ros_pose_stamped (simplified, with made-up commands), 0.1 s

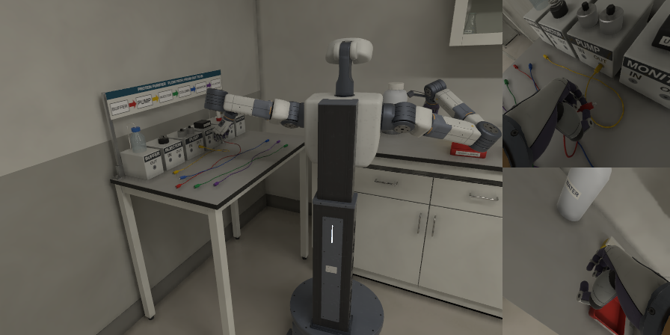R 521 -344 1063, 0 0 -100, 100 0 0, 13, tips 17 27 106, 17 67 108, 6 43 74, -10 40 66, -22 39 60. L 262 687 998, 32 8 -94, 77 -60 21, 0, tips 17 -36 105, 19 -58 107, 7 -45 62, -10 -43 56, -22 -42 51. Base. Camera -1359 -176 1546, 86 37 -37, 37 -93 -6
right_pose: {position: {x: 0.5214, y: -0.3439, z: 1.0631}, orientation: {x: -0.707, y: -0.707, z: -0.001, w: 0.000}}
right_gripper: {position: 0.0127}
right_thumb: {thumb_x: 0.0169, thumb_y: 0.0272, thumb_z: 0.1063}
right_index: {index_x: 0.0173, index_y: 0.0666, index_z: 0.1075}
right_middle: {middle_x: 0.0060, middle_y: 0.0432, middle_z: 0.0743}
right_ring: {ring_x: -0.0100, ring_y: 0.0402, ring_z: 0.0663}
right_little: {little_x: -0.0216, little_y: 0.0390, little_z: 0.0599}
left_pose: {position: {x: 0.2623, y: 0.6865, z: 0.9979}, orientation: {x: 0.879, y: 0.447, z: 0.162, w: 0.039}}
left_gripper: {position: 0.0002}
left_thumb: {thumb_x: 0.0173, thumb_y: -0.0363, thumb_z: 0.1048}
left_index: {index_x: 0.0187, index_y: -0.0575, index_z: 0.1068}
left_middle: {middle_x: 0.0067, middle_y: -0.0454, middle_z: 0.0624}
left_ring: {ring_x: -0.0099, ring_y: -0.0428, ring_z: 0.0559}
left_little: {little_x: -0.0218, little_y: -0.0419, little_z: 0.0511}
base: {forward: 0.0000, left: 0.0000, turn_left: 0.000}

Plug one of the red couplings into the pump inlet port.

right_pose: {position: {x: 0.5215, y: -0.3438, z: 1.0631}, orientation: {x: -0.707, y: -0.707, z: 0.000, w: 0.000}}
right_gripper: {position: 0.0128}
right_thumb: {thumb_x: 0.0170, thumb_y: 0.0270, thumb_z: 0.1063}
right_index: {index_x: 0.0168, index_y: 0.0666, index_z: 0.1075}
right_middle: {middle_x: 0.0060, middle_y: 0.0433, middle_z: 0.0745}
right_ring: {ring_x: -0.0101, ring_y: 0.0402, ring_z: 0.0664}
right_little: {little_x: -0.0213, little_y: 0.0388, little_z: 0.0603}
left_pose: {position: {x: 0.2018, y: 0.7127, z: 0.9901}, orientation: {x: 0.801, y: 0.570, z: 0.178, w: 0.043}}
left_gripper: {position: 0.0000}
left_thumb: {thumb_x: 0.0218, thumb_y: -0.0622, thumb_z: 0.0872}
left_index: {index_x: 0.0243, index_y: -0.0317, index_z: 0.0873}
left_middle: {middle_x: 0.0067, middle_y: -0.0454, middle_z: 0.0623}
left_ring: {ring_x: -0.0100, ring_y: -0.0432, ring_z: 0.0557}
left_little: {little_x: -0.0215, little_y: -0.0420, little_z: 0.0513}
base: {forward: 0.0000, left: 0.0001, turn_left: 0.000}
